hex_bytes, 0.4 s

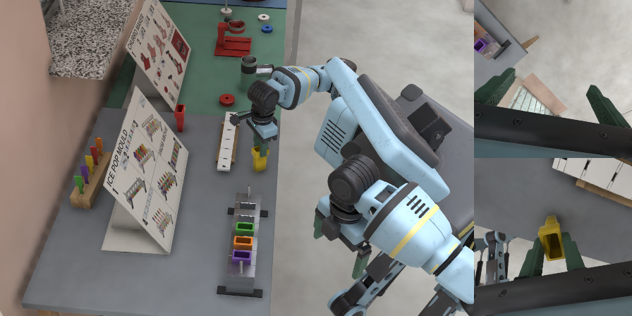R 98 1229 1369, 1 100 0, -45 0 89, 28. L 224 952 752, 0 100 0, 55 0 -84, 110. Base. Camera 1316, 1 68 73, 100 -2 0

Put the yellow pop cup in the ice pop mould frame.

8A76665D085F7DC8C8D1C800800800800800800000800800800
